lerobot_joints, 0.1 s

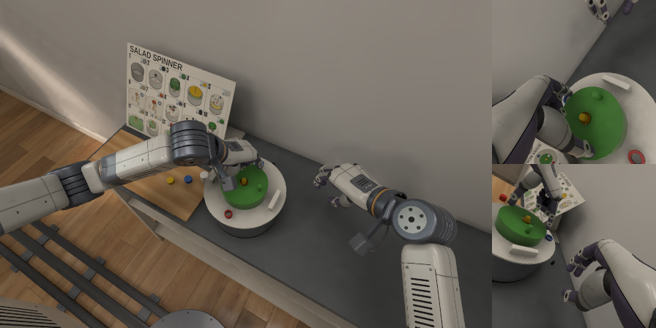R joints 33 46 -27 95 91 -59 -43, 580 -207 198, 17 30 -94, 47 81 35, 27, tips 15 26 124, 24 68 126, 6 68 125, -9 40 66, -21 39 60. L joints 42 16 -50 106 25 -87 33, 536 -5 175, 0 0 -100, -91 42 0, 63, tips 15 6 124, 15 -101 125, 6 -43 74, -10 -40 66, -21 -39 59. Torso joints 811. Base. Camera 241 -194 753, 47 29 -83, 49 -87 -2
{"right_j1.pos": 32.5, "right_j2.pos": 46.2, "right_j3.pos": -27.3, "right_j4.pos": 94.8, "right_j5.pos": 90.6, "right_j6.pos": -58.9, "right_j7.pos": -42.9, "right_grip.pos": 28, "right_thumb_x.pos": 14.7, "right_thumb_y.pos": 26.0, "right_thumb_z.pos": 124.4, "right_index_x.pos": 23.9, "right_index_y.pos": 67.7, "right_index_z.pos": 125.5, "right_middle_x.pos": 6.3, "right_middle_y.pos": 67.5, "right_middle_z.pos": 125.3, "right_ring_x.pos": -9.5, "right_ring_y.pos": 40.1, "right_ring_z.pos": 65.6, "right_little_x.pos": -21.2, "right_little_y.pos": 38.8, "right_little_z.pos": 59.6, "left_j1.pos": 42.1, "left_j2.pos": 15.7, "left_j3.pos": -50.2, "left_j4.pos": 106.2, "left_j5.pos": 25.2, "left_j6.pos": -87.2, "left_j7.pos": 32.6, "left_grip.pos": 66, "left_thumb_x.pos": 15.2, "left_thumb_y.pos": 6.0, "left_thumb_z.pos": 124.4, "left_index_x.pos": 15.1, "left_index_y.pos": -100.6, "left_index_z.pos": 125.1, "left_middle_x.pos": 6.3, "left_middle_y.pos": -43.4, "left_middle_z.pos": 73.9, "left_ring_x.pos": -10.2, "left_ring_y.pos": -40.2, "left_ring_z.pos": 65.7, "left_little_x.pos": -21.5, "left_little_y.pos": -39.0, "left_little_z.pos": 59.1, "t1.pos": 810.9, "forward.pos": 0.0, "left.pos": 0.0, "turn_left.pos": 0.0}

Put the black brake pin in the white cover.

{"right_j1.pos": 32.6, "right_j2.pos": 46.2, "right_j3.pos": -27.3, "right_j4.pos": 94.7, "right_j5.pos": 90.6, "right_j6.pos": -58.9, "right_j7.pos": -42.9, "right_grip.pos": 27, "right_thumb_x.pos": 14.9, "right_thumb_y.pos": 25.4, "right_thumb_z.pos": 124.4, "right_index_x.pos": 23.9, "right_index_y.pos": 67.9, "right_index_z.pos": 125.6, "right_middle_x.pos": 6.3, "right_middle_y.pos": 67.9, "right_middle_z.pos": 125.6, "right_ring_x.pos": -9.5, "right_ring_y.pos": 40.2, "right_ring_z.pos": 65.7, "right_little_x.pos": -21.0, "right_little_y.pos": 38.8, "right_little_z.pos": 59.6, "left_j1.pos": 45.1, "left_j2.pos": 14.7, "left_j3.pos": -49.9, "left_j4.pos": 101.2, "left_j5.pos": 27.6, "left_j6.pos": -85.0, "left_j7.pos": 30.1, "left_grip.pos": 48, "left_thumb_x.pos": 15.2, "left_thumb_y.pos": -6.0, "left_thumb_z.pos": 124.4, "left_index_x.pos": 15.1, "left_index_y.pos": -87.6, "left_index_z.pos": 125.1, "left_middle_x.pos": 6.3, "left_middle_y.pos": -43.4, "left_middle_z.pos": 74.1, "left_ring_x.pos": -10.3, "left_ring_y.pos": -40.2, "left_ring_z.pos": 65.7, "left_little_x.pos": -21.2, "left_little_y.pos": -38.9, "left_little_z.pos": 59.1, "t1.pos": 811.0, "forward.pos": 0.0, "left.pos": -0.1, "turn_left.pos": 0.0}
